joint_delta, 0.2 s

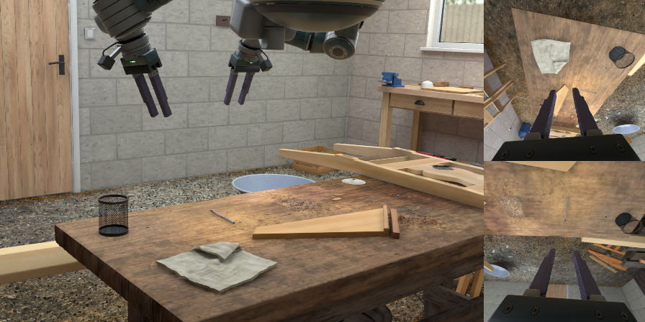R joints 29 38 -35 100 29 -87 50, 419 -257 1080, 40 -12 -91, 30 96 0, 36. L joints 45 42 -56 98 79 -82 -44, 318 118 1086, -10 -39 -92, 99 1 -11, 32. Torso joints 797. Camera -660 1009 1253, 62 -76 -20, -77 -64 4

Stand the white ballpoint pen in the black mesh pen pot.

R499500500501500501501500 L507480493482503498449500
